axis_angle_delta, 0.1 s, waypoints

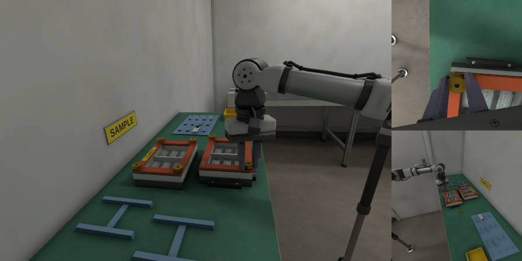R 738 117 67, 0 1 -100, 100 8 0, 24. Base. Camera 865 578 346, 0 -93 -36, -100 2 -6

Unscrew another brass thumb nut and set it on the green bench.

position: -0.2 -0.2 -0.2; rotation: -0.53 0.21 -0.82 0.6; gripper: 3.4
base: 0.0 0.0 0.0
